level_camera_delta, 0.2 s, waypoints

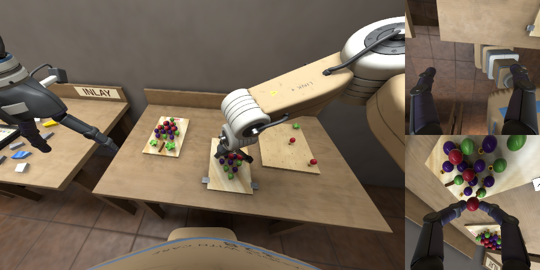R 86 446 322, 0 89 46, -70 33 -64, 17, tips 0 -17 146, 0 17 146. L -271 238 176, 0 100 0, 100 0 1, 126, tips 0 75 146, 0 -74 147. Base. Camera 558, 0 75 66, 100 0 0

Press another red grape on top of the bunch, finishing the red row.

R502500500500500500485t500513495i500481492 L500500500500500500500 B500500500
